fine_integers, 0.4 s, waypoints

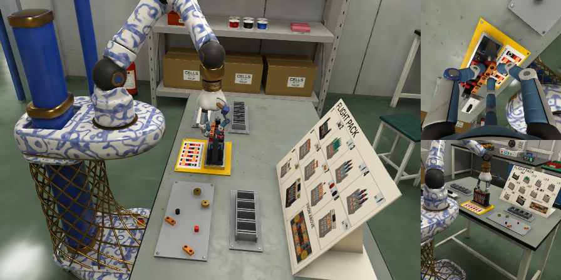R 411 -95 126, 3 0 -100, -100 1 -3, 25, tips 0 -21 147, 18 11 146, -18 11 146. Base. Camera 439 -1007 658, -3 85 -53, 100 6 4
41131,-9509,12649,-21928,22195,-289,2520,0,-2050,14660,1786,1054,14631,-1767,1054,14631,0,0,0

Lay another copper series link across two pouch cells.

41327,-9451,13466,-22093,22359,-7,1245,0,-1234,14663,1193,700,14639,-1174,699,14639,3,12,-1
